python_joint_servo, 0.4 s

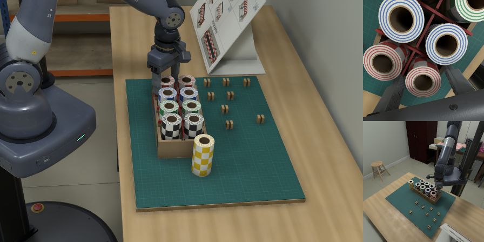R joints -58 28 100 0 52 59, 270 332 965, 1 0 -100, -2 -100 0, 66. Torso joints 528. Base. Camera 1031 -662 1861, -44 63 -63, 79 61 6
arm.servo_j([-1.008, 0.487, 1.746, -0.004, 0.902, 1.026])
arm.gripper.move(0.066)
torso.move(0.528)
base.move(0.000, 0.000, 0.000)

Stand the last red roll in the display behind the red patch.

arm.servo_j([-1.008, 0.430, 1.713, -0.004, 0.992, 1.025])
